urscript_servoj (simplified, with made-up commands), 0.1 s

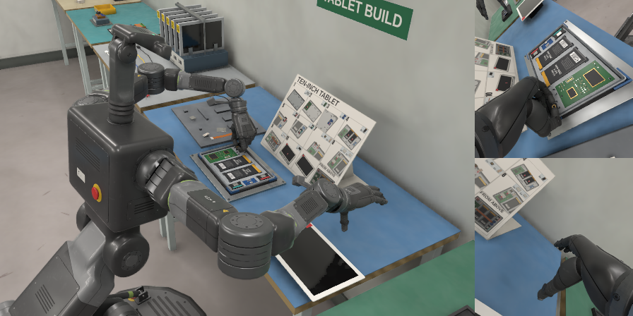R joints 52 108 -53 121 -138 25 -121, 475 -480 105, 41 -8 -91, 91 -4 42, 96, tips 15 -12 123, 21 106 124, 4 106 125, -13 107 122, -28 104 102. L joints 99 30 -93 80 114 -72 -55, 523 83 15, -1 17 -99, 20 97 16, 4, tips 17 -32 107, 18 -58 108, 6 -45 64, -10 -42 57, -22 -41 52. Torso joints 177. Base. Camera -371 -975 878, 54 64 -55, 77 -64 1
right: servoj([0.9049, 1.8789, -0.9328, 2.1133, -2.4155, 0.4345, -2.1059])
right: rq_move(0)
right: set_thumb([0.015, -0.012, 0.123])
right: set_index([0.021, 0.106, 0.124])
right: set_middle([0.004, 0.106, 0.125])
right: set_ring([-0.013, 0.107, 0.122])
right: set_little([-0.028, 0.104, 0.102])
left: servoj([1.7261, 0.5237, -1.6187, 1.4039, 1.9839, -1.2551, -0.9560])
left: rq_move(245)
left: set_thumb([0.017, -0.032, 0.107])
left: set_index([0.018, -0.058, 0.108])
left: set_middle([0.006, -0.045, 0.064])
left: set_ring([-0.010, -0.042, 0.057])
left: set_little([-0.022, -0.041, 0.052])
set_torso([0.177])
set_base([0.000, 0.000, 0.0000])

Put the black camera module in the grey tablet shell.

right: servoj([0.9054, 1.8796, -0.9336, 2.1134, -2.4159, 0.4336, -2.1053])
left: servoj([1.7262, 0.5255, -1.6189, 1.4086, 1.9832, -1.2531, -0.9540])
left: rq_move(234)
left: set_thumb([0.017, -0.029, 0.107])
left: set_index([0.018, -0.061, 0.108])
left: set_ring([-0.010, -0.041, 0.058])
